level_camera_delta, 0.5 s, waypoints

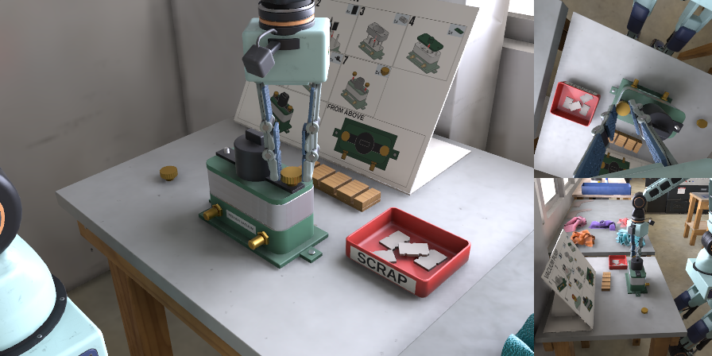R 14 376 662, 0 100 0, -99 0 15, 28. Camera 513, -2 51 86, 100 5 0

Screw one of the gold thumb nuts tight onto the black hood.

R499500501500465500515
